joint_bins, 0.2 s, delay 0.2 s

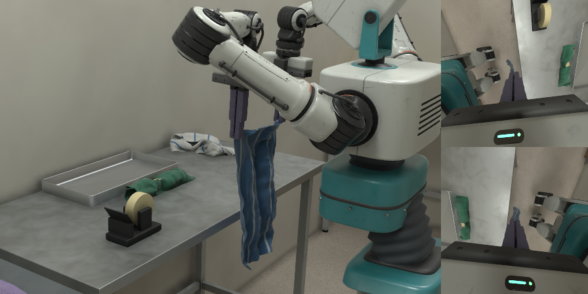R joints 143 30 -116 116 -50 74 161, 350 -101 1063, 5 4 -100, -100 0 -5, 3. L joints 130 37 -102 118 -58 85 167, 350 115 1063, 5 -3 -100, 100 0 5, 3. Torso joints 334. Base. Camera -409 1339 1446, 53 -80 -28, -83 -56 3

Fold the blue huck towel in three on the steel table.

128 128 128 128 128 128 128 6 128 128 128 128 128 128 128 4 128 128 128 128
